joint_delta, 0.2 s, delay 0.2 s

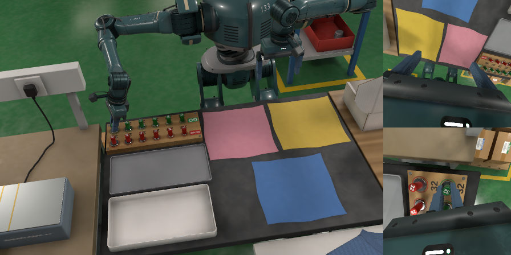R joints 107 113 -118 120 -119 82 -95, 267 -551 49, 8 -29 -96, -96 -28 1, 16. L joints 119 17 -91 89 -62 98 -107, 416 22 314, 0 0 -100, 0 -100 0, 110. Torso joints 371. Base. Camera 1358 -334 1097, -70 5 -72, 15 99 -7

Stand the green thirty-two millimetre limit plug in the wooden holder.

R499499498499499498501524 B500500500
